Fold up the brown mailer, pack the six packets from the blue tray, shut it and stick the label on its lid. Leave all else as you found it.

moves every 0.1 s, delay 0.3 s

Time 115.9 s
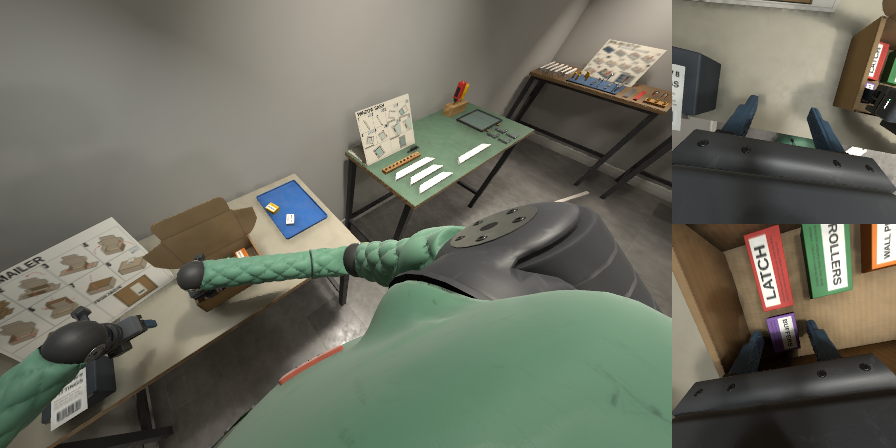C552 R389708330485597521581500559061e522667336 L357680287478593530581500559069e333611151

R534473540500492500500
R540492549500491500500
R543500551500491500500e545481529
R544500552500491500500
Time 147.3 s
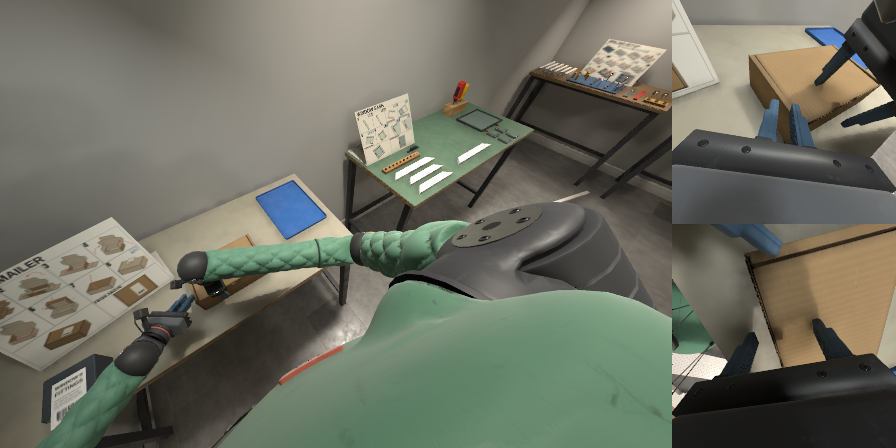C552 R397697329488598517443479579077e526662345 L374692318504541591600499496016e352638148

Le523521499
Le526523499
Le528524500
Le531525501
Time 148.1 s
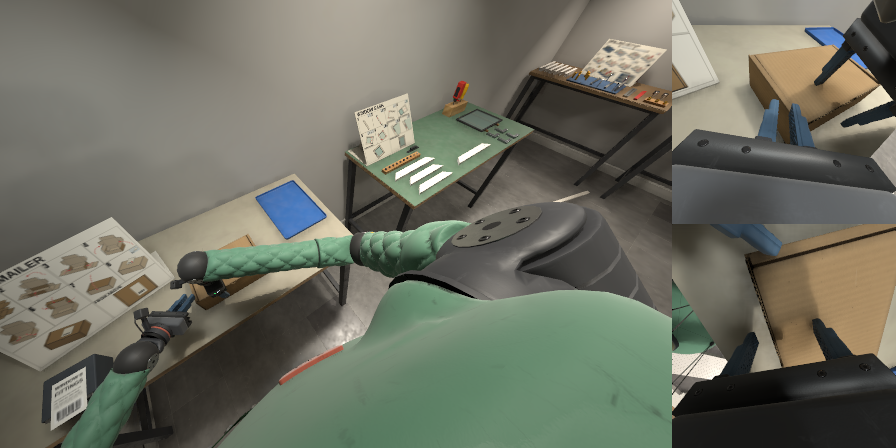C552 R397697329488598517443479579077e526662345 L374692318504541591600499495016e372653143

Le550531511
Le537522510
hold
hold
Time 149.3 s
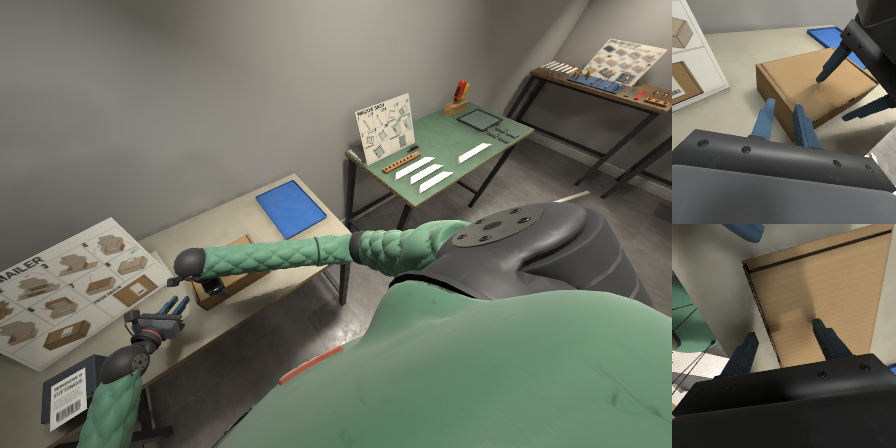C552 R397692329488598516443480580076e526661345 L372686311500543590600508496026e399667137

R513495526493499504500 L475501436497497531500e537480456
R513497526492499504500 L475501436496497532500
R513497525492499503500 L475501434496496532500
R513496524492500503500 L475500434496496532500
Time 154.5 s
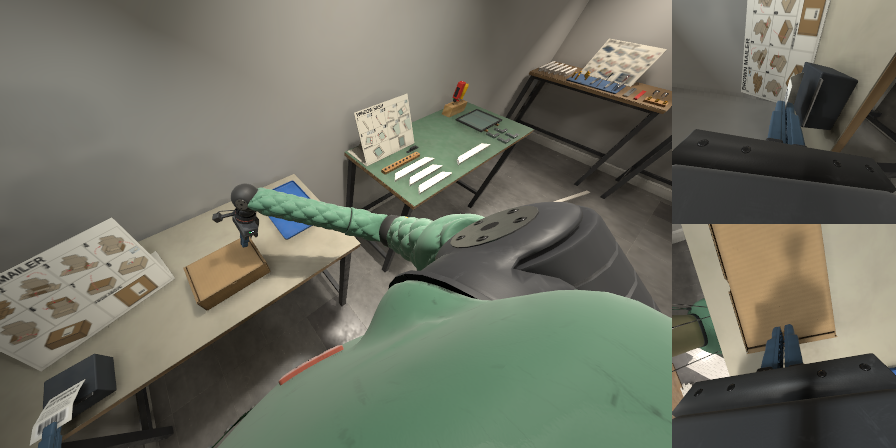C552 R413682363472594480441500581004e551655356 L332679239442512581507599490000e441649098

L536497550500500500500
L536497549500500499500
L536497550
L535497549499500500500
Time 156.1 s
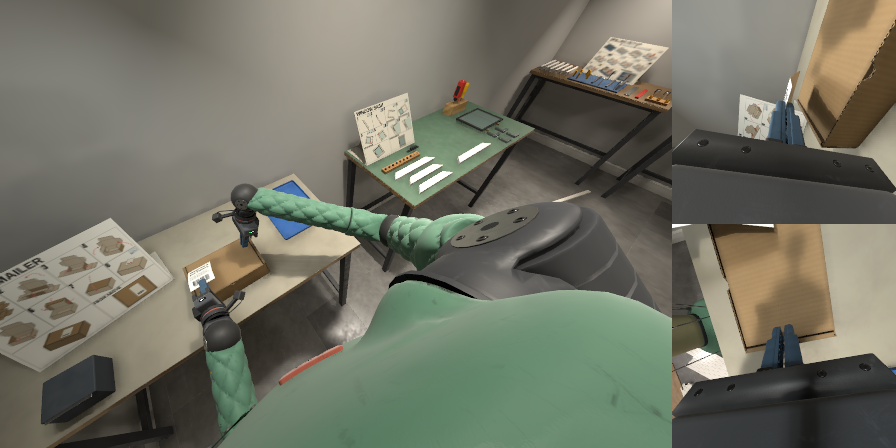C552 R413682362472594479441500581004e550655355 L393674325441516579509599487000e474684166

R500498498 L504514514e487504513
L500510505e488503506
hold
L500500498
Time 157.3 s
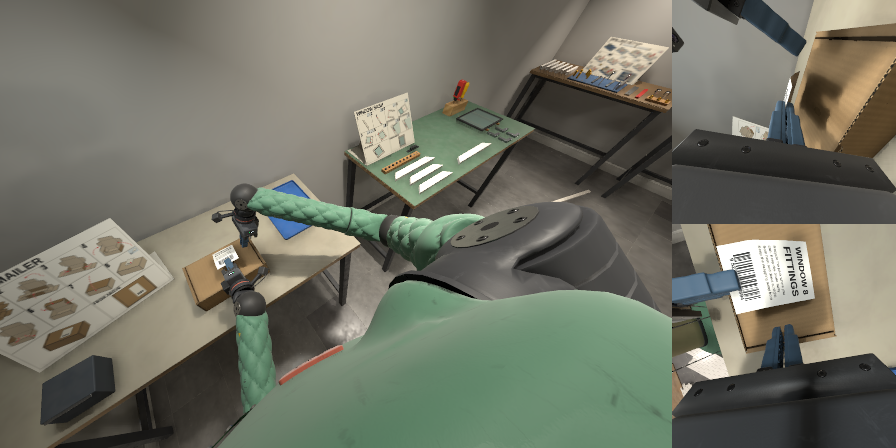C552 R413682362472594479441500581004e550655355 L404679343441517579510598486000e468687179

hold
R500499497 L501504497
R499499495500499500500 L502510496
R496498494 L501513496
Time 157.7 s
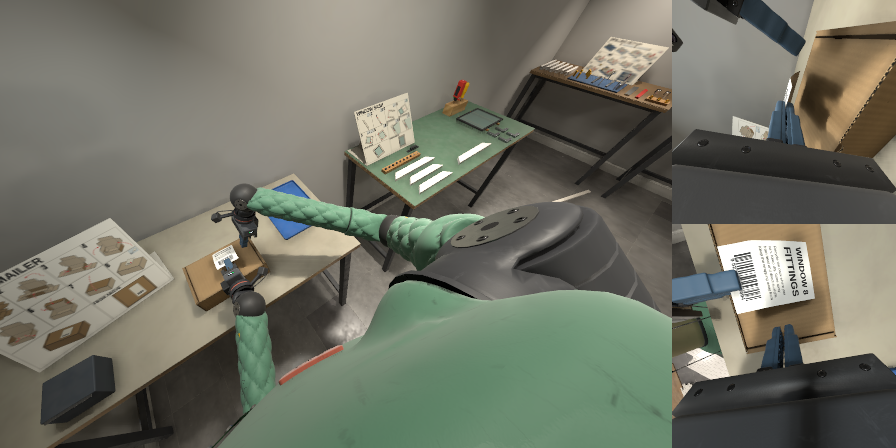C552 R413681361472594479441500581004e550655355 L404679343441517579510598486000e468687179

R493498493 L500513497e495501500
R487500489 L501513497e494501500
R481502485 L502514496
R477505481 L502512495e500500500
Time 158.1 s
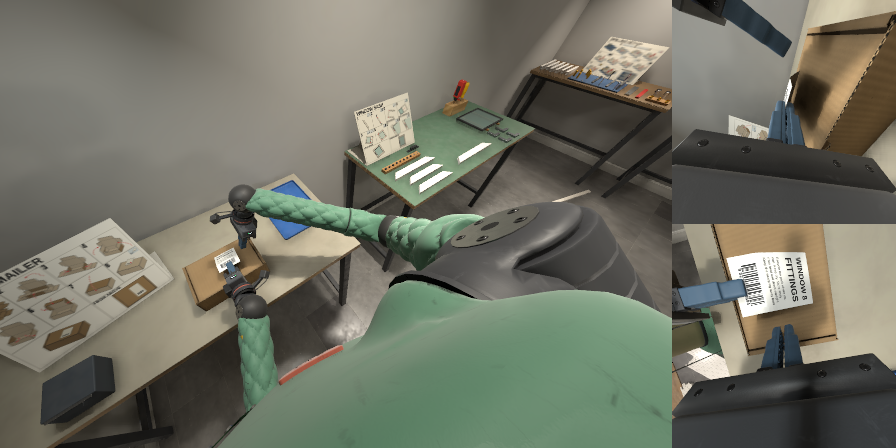C552 R412681360473594479440500580004e549655354 L404683342441517579510598486000e470686178

R476510479 L502510495e494501498
R477513481 L502507497e494501500
R482513486 L501503498
R491508492
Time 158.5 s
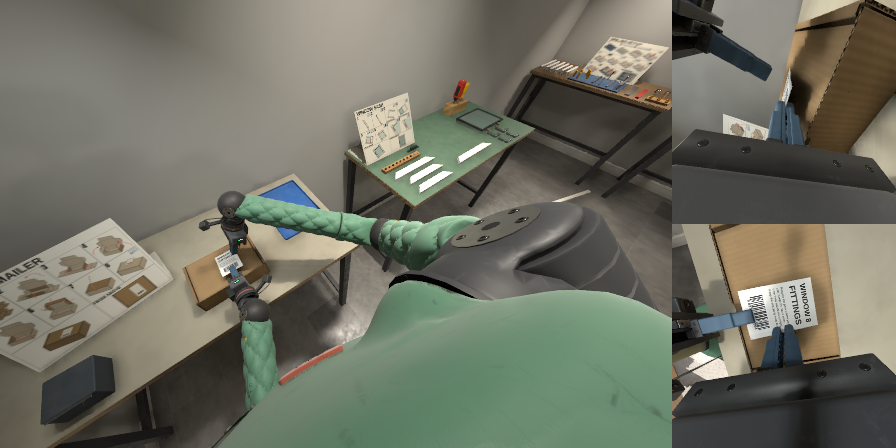C552 R404684354473594479440501580004e542657352 L405689341441517579510598486000e471686176

hold
hold
hold
R500501498 L500498499500500500514
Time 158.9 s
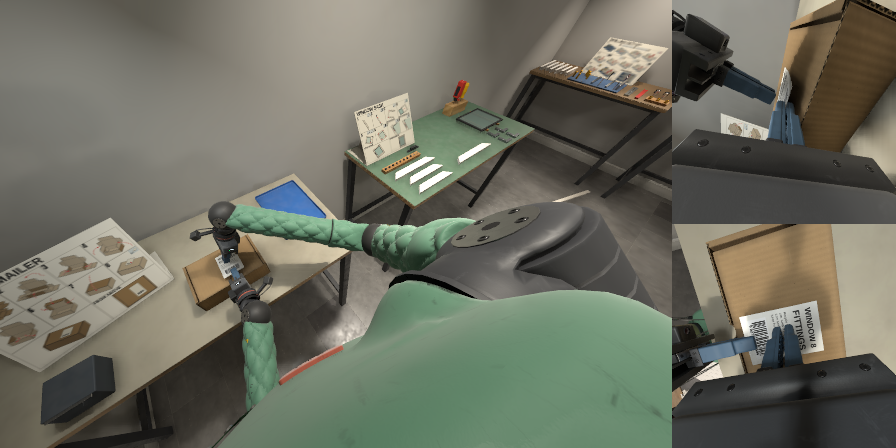C552 R398689349473594479440501580004e536659349 L406691341441517579510598486000e470686175

R500503498
R500505498501500500500 L500497498
R500507499 L500498498
R500507499 L501497497
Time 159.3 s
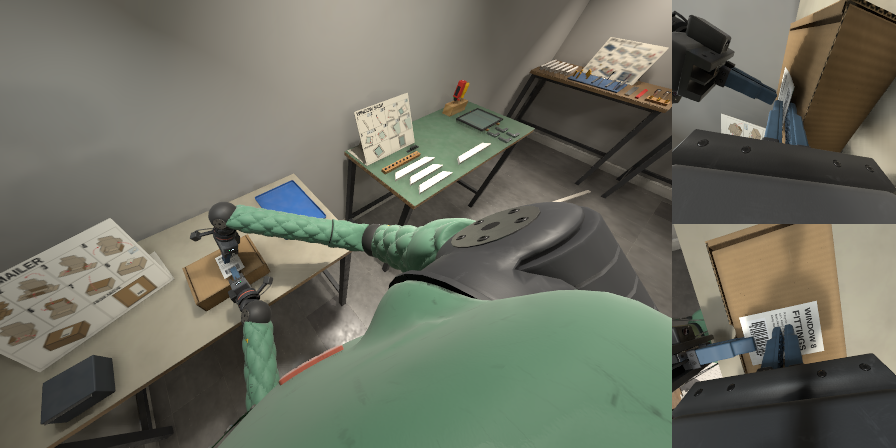C552 R398689349473594479440500580004e536659349 L406691341441517579510598486013e470686175

R500505499 L502497496
R499503498 L506497491
R500502498 L510497486
L514495480e500497483
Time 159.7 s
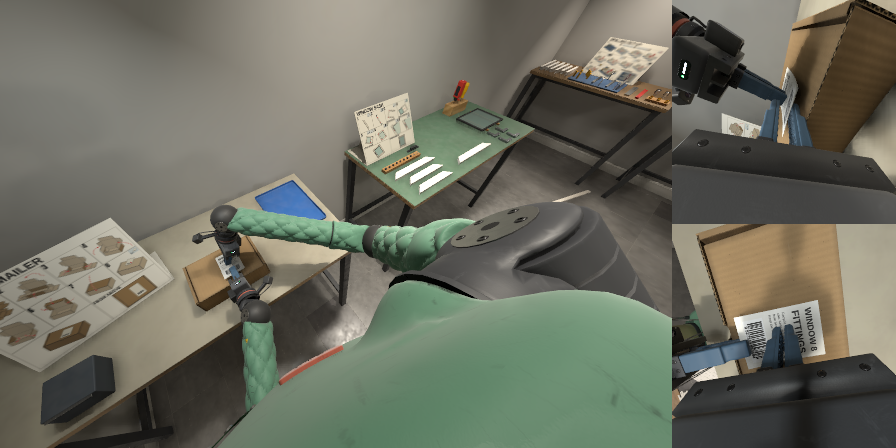C552 R398693349473594480440500580004e536660348 L406690341441518579510598486014e470686175

L516492477e500496479
L516488476e506495479
L516484479e508495483
L510488486
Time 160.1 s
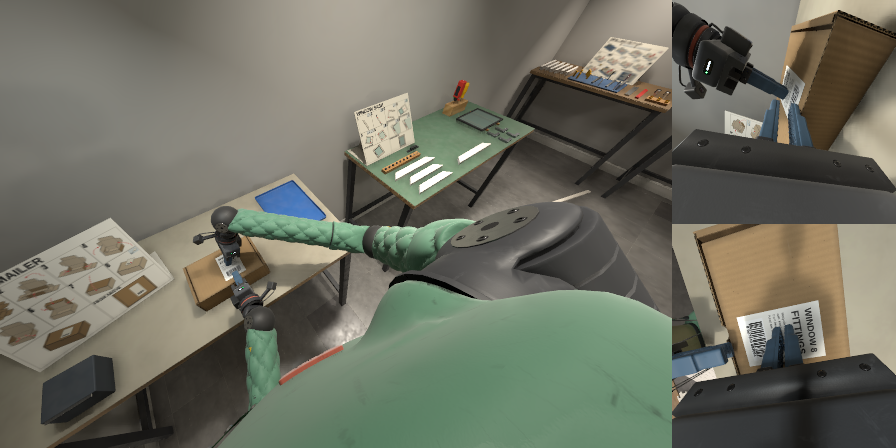C552 R397693349472594480440499580005e536660348 L411689334441518579510598485014e472685169

hold
hold
hold
R500499499
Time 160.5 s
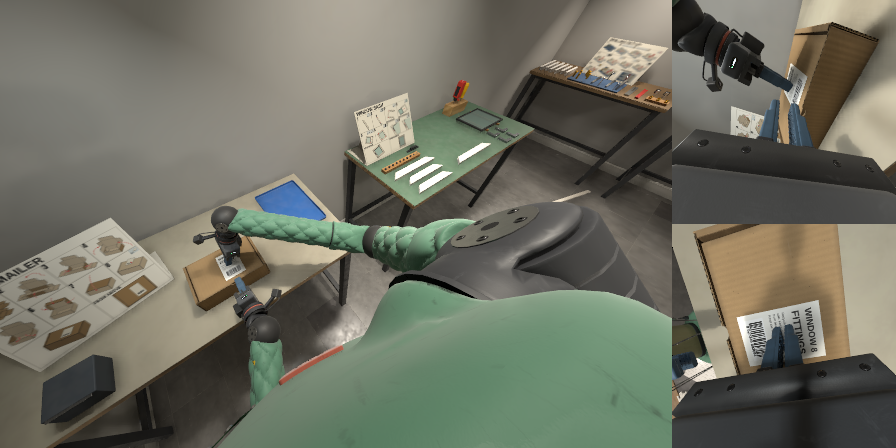C552 R397693350472594480440499580005e536660349 L416684327441518579510598485014e475682161

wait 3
R500499499500500500540
R500500498500500500540
R499501498500500500540
R499501498500500500540
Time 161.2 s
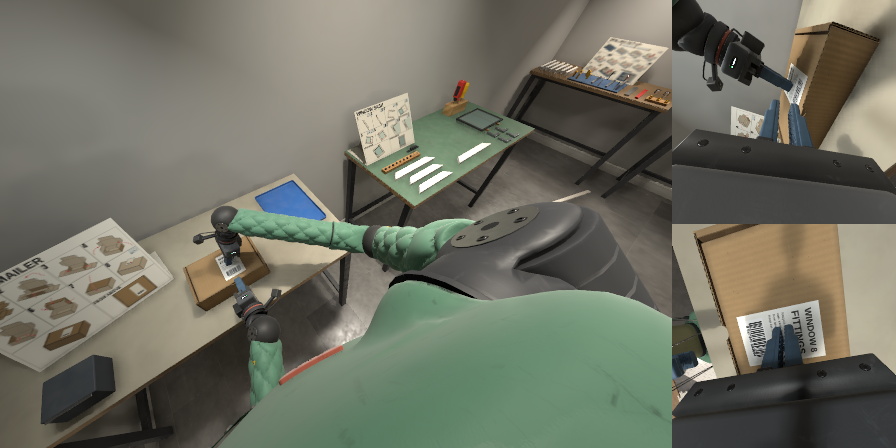C552 R398693349472594480440500580004e536660348 L416684327441518579510598486014e475682161

R499501499500500500540
R500501499500500500540
R499501499500500500529
R500501499
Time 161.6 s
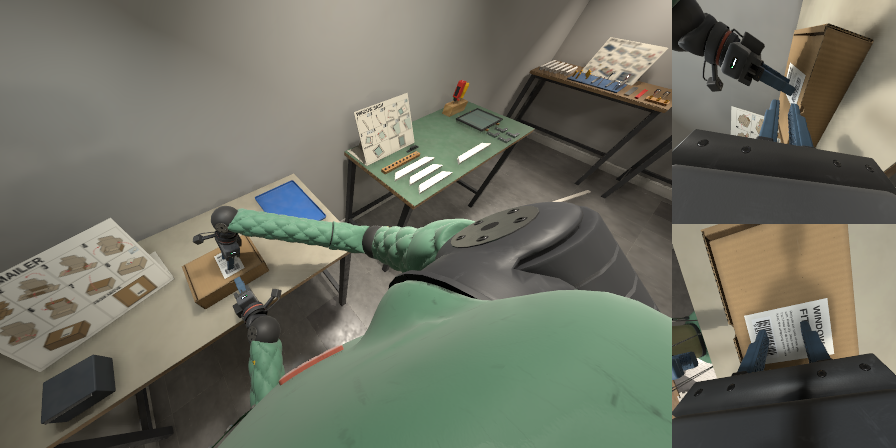C552 R397693349472594480440500580055e536660349 L416684327441517579510598486014e475682161

hold
hold
hold
hold
hold
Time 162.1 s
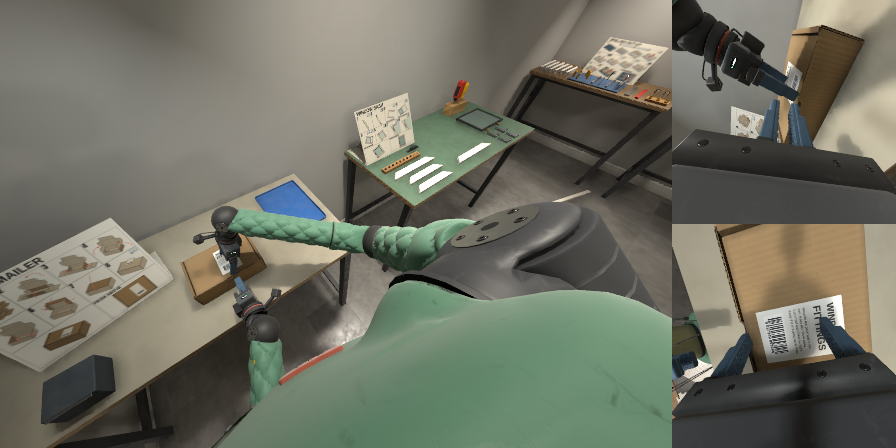C552 R397693349472594480440499580094e536660348 L416684327441518579510598486014e475682161

R500501499500500499500
hold
hold
R500502499
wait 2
R502488500 L492494488500500499540
R507473502 L482489475500500499540
R519461505505501501500 L472484462499500499540
R534459508511501502500 L466481454498500499526
R547464509515501503500 L464479450498500498500
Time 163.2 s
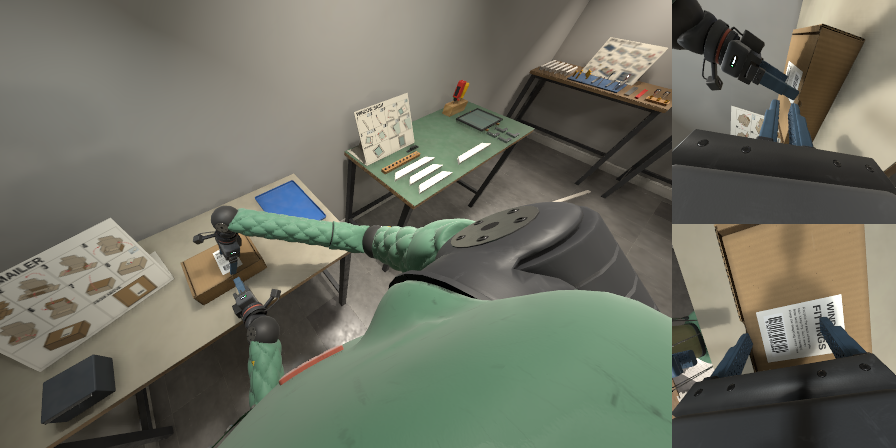C552 R398692350472594480440500580095e536660349 L414683326441518579511598486022e473682159

R551473509517501504500 L465479453
R550478510517501504500 L468482457499500499500
R545481510515501503500 L471484462498499499500
R535485508512501503500e536491501 L476487470
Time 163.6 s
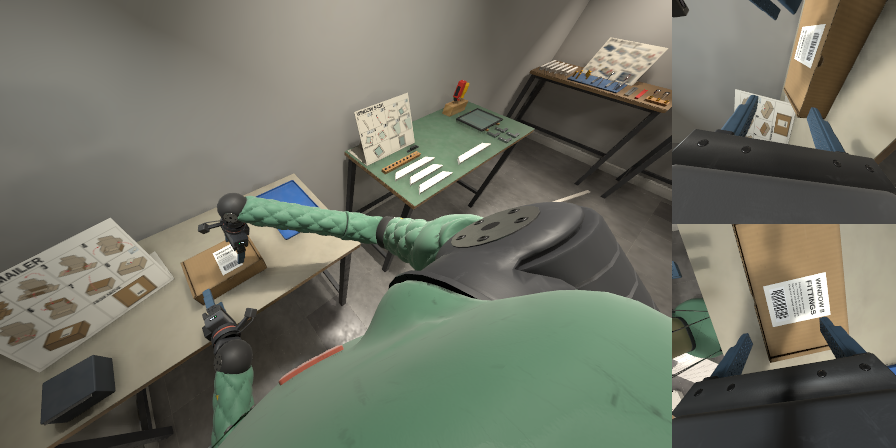C552 R412676353469595494442486580095e550655355 L401676308442521579513598483070e457678141

R524489505508501502500e525494500 L483491479499500500500
R513494501504500501500 L491495489
R504497499502500500500 L496498495
hold
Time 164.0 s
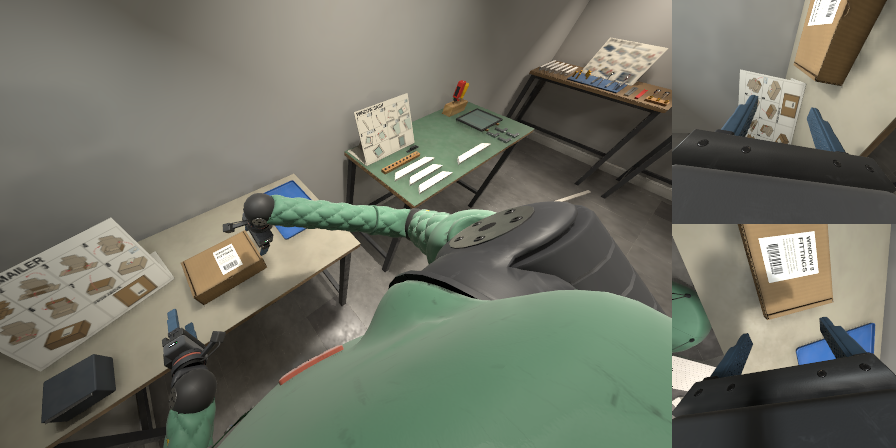C552 R430668358464592516444465576095e570650358 L387669292442524578514597481070e441671126

L501499499
hold
hold
hold
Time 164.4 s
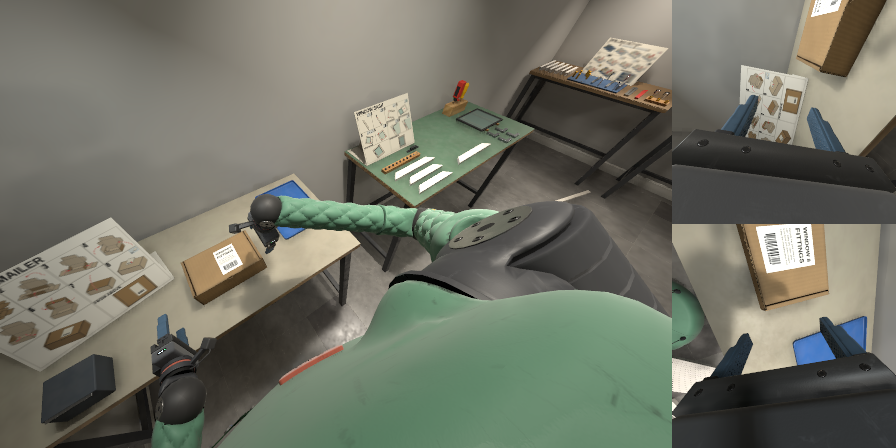C552 R434666358464591520445462574095e574648358 L385668289442524578514597481070e438669123

L501499499
hold
hold
hold
R490503499496500499483
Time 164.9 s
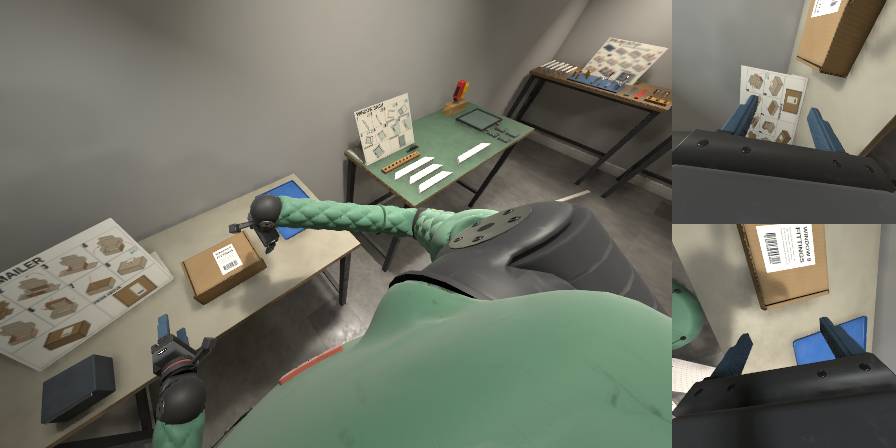C552 R434666358464591520445462574095e574648358 L385668289442524578514597481070e439669123

R478509499492500498500
R466514499489499497500
R459517499487499497500
R456518498486499497500
R457517498486499497500 L501499498
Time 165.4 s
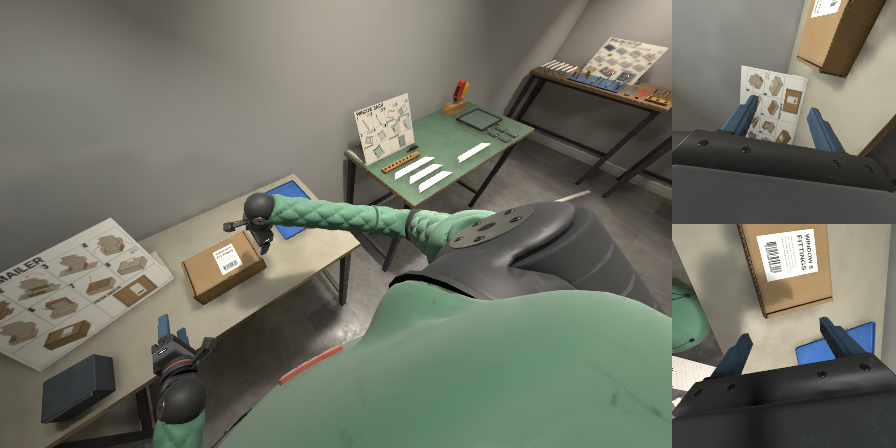C552 R427669358466593512444469577084e569650358 L385668289442524578514597481070e438669123

R459518497486500497500
R459520496487500498500
R464527491491500499500
R472530488496500499500
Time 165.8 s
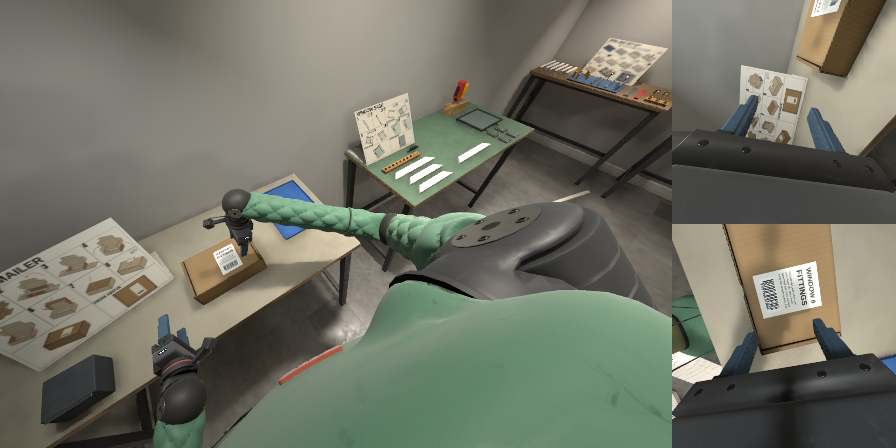C552 R409678358470595491442489581078e550654357 L386668289442524578514597481070e439669123

R485525490
R496516496
R502509500
R502504500
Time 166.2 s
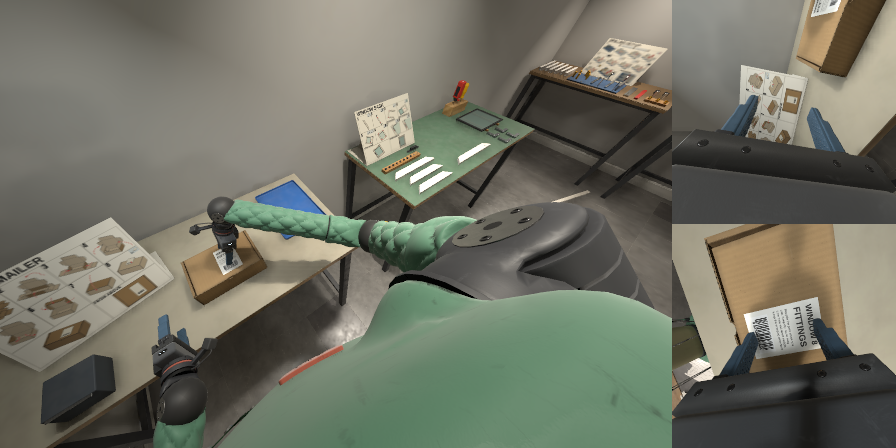C552 R394690354473594480441501581078e534657352 L386668289442524578514597481070e440669123

R502503500
R502503500
hold
hold
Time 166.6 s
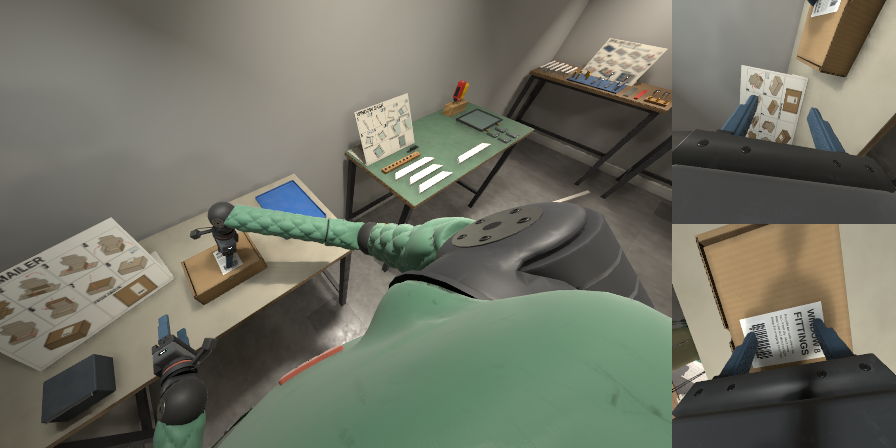C552 R393693355472594481442499581078e533658351 L386668289442524578514597481070e439669123

R505488502
R510472504500500499500
R524460506504500501500e517492511
R541458506510501502500e535492512
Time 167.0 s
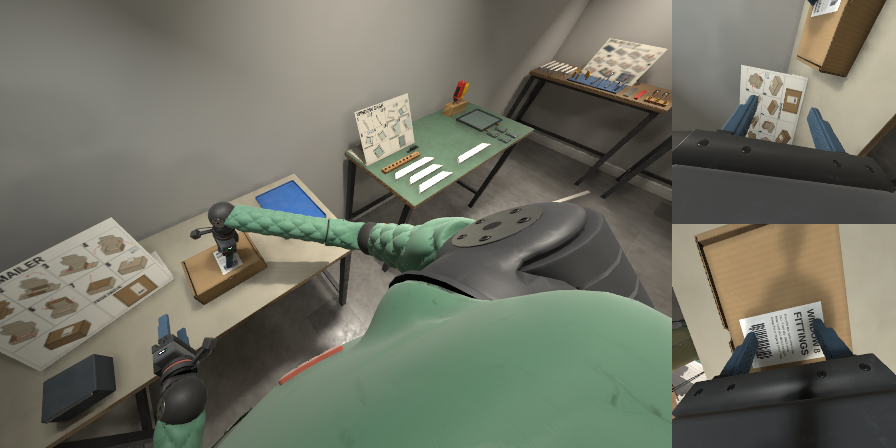C552 R394693355472594481442499581078e533658351 L386668289442524578514597481070e439669123

R555465507514501502500
R560473507516501503500
R558478506515501503500
R551481506514501502500
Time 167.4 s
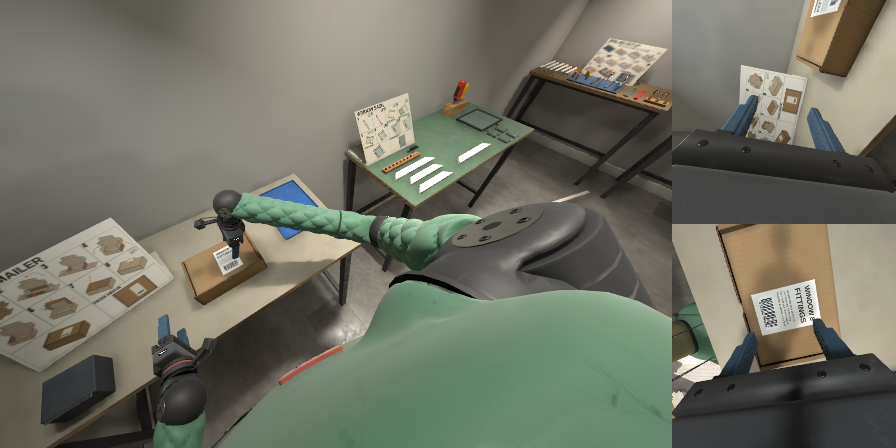C552 R407677357470595491442490581078e543655355 L386668289442524578514597481070e440669122

R540485505511501501500
R527489503508501501500
R514494501
hold
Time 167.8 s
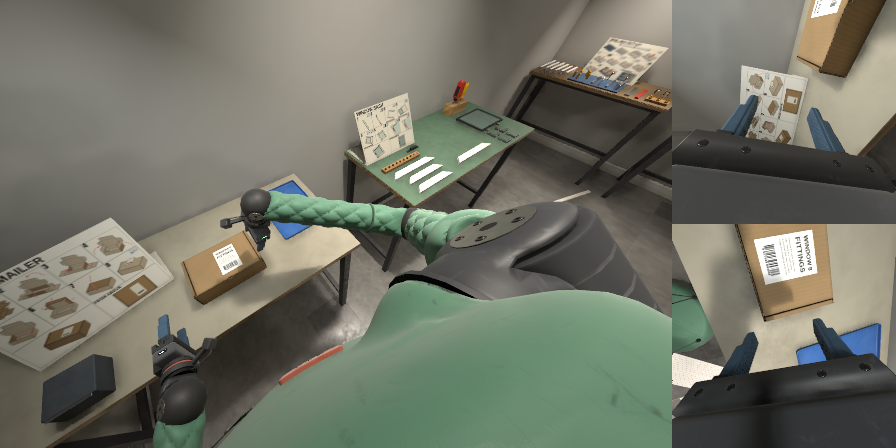C552 R429668360467593512445470578078e566650359 L385668289442524578514597481070e439669123

hold
hold
hold
hold
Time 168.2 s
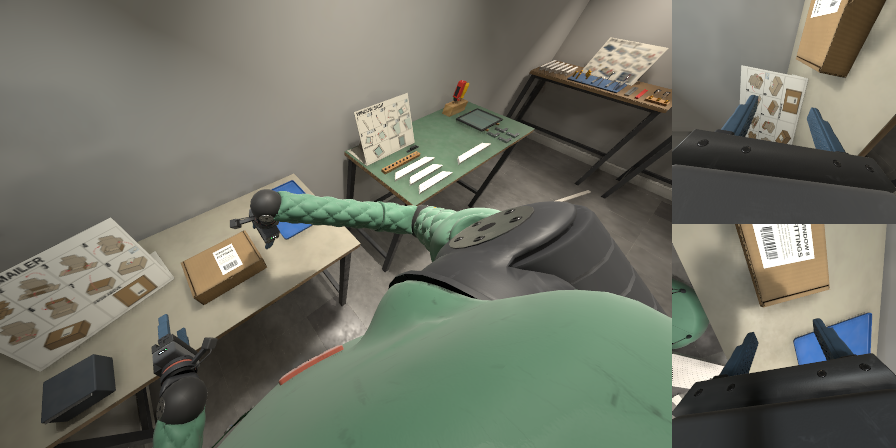C552 R434666360466593517445466576078e574647359 L385668289442524578514597481070e439669123

hold
hold
hold
hold
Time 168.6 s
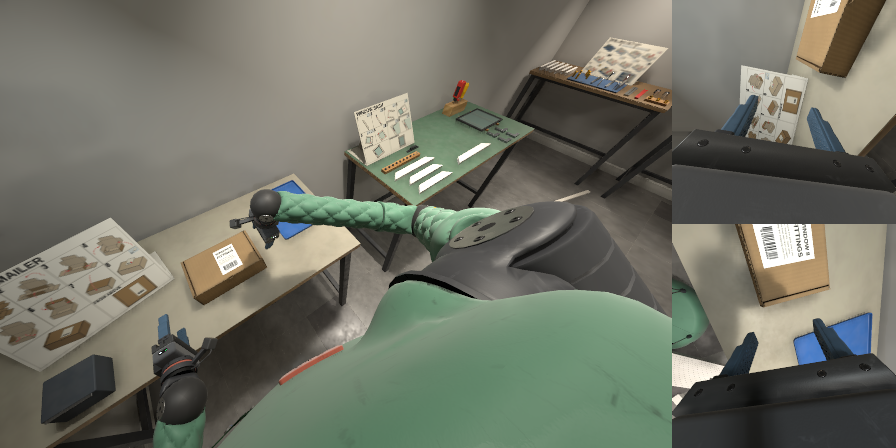C552 R434666360466593517445466576078e574647359 L386668289442524578514597481070e439669123

hold
hold
hold
hold
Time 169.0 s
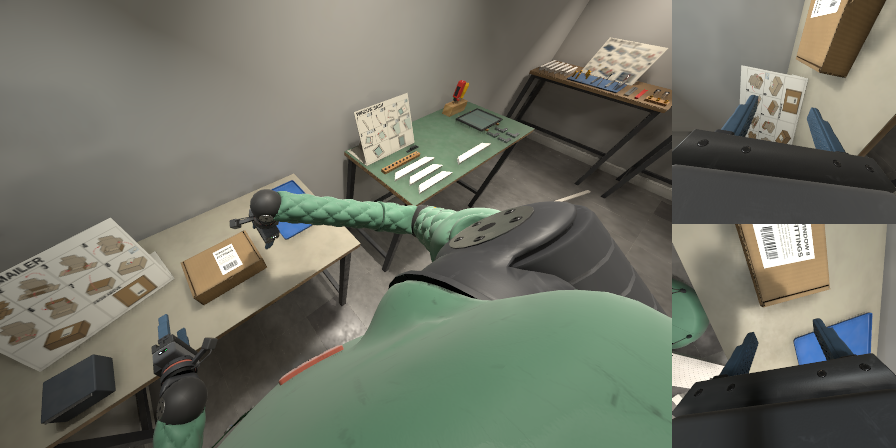C552 R434666360466593517445466576078e574647359 L385668289442524578514597481070e439669123

done
